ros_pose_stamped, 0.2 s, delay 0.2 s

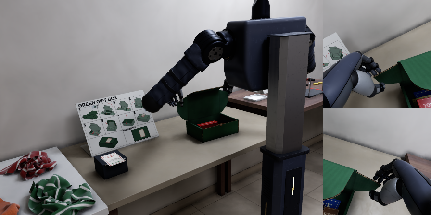R 561 -174 200, 1 26 -97, 100 -4 0, 26, tips 15 27 124, 21 67 126, 4 68 125, -12 68 121, -27 70 109. L 525 169 200, 6 -25 -97, -97 -24 0, 26, tips 15 -26 125, 21 -67 125, 5 -68 126, -12 -68 122, -27 -70 109. Base. Camera -951 813 658, 90 -33 -28, -36 -93 -7
right_pose: {position: {x: 0.5614, y: -0.1740, z: 0.2004}, orientation: {x: -0.714, y: -0.688, z: -0.093, w: 0.090}}
right_gripper: {position: 0.0256}
right_thumb: {thumb_x: 0.0147, thumb_y: 0.0266, thumb_z: 0.1242}
right_index: {index_x: 0.0209, index_y: 0.0668, index_z: 0.1256}
right_middle: {middle_x: 0.0042, middle_y: 0.0676, middle_z: 0.1254}
right_ring: {ring_x: -0.0121, ring_y: 0.0682, ring_z: 0.1212}
right_little: {little_x: -0.0272, little_y: 0.0704, little_z: 0.1093}
left_pose: {position: {x: 0.5247, y: 0.1695, z: 0.2001}, orientation: {x: 0.780, y: -0.612, z: 0.101, w: 0.080}}
left_gripper: {position: 0.0260}
left_thumb: {thumb_x: 0.0153, thumb_y: -0.0263, thumb_z: 0.1247}
left_index: {index_x: 0.0213, index_y: -0.0672, index_z: 0.1253}
left_middle: {middle_x: 0.0045, middle_y: -0.0675, middle_z: 0.1256}
left_ring: {ring_x: -0.0122, ring_y: -0.0678, ring_z: 0.1220}
left_little: {little_x: -0.0271, little_y: -0.0696, little_z: 0.1092}
base: {forward: 0.0000, left: 0.0000, turn_left: 0.000}

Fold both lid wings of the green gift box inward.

right_pose: {position: {x: 0.5612, y: -0.1741, z: 0.2007}, orientation: {x: -0.714, y: -0.688, z: -0.093, w: 0.090}}
right_gripper: {position: 0.0134}
right_thumb: {thumb_x: 0.0147, thumb_y: 0.0316, thumb_z: 0.1242}
right_index: {index_x: 0.0209, index_y: 0.0587, index_z: 0.1257}
right_middle: {middle_x: 0.0042, middle_y: 0.0609, middle_z: 0.1254}
right_ring: {ring_x: -0.0121, ring_y: 0.0632, ring_z: 0.1212}
right_little: {little_x: -0.0272, little_y: 0.0636, little_z: 0.1093}
left_pose: {position: {x: 0.5244, y: 0.1694, z: 0.2004}, orientation: {x: 0.780, y: -0.612, z: 0.101, w: 0.079}}
left_gripper: {position: 0.0116}
left_thumb: {thumb_x: 0.0153, thumb_y: -0.0344, thumb_z: 0.1247}
left_index: {index_x: 0.0213, index_y: -0.0605, index_z: 0.1254}
left_middle: {middle_x: 0.0040, middle_y: -0.0593, middle_z: 0.1257}
left_ring: {ring_x: -0.0122, ring_y: -0.0596, ring_z: 0.1220}
left_little: {little_x: -0.0271, little_y: -0.0628, little_z: 0.1092}
base: {forward: -0.0001, left: 0.0000, turn_left: 0.000}
